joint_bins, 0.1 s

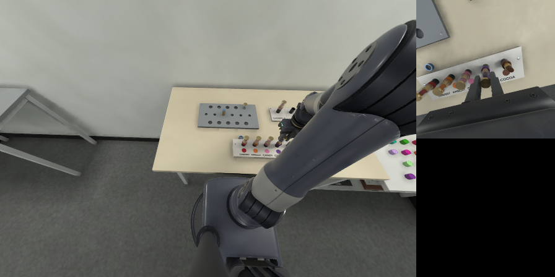R joints 33 22 108 0 50 -33, 349 -190 97, 0 0 -100, 0 -100 0, 22. Torso joints 505. Base. Camera 7 155 664, 50 2 -87, 4 -100 0

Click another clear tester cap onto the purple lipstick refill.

128 131 129 128 124 128 0 128 128 128 128
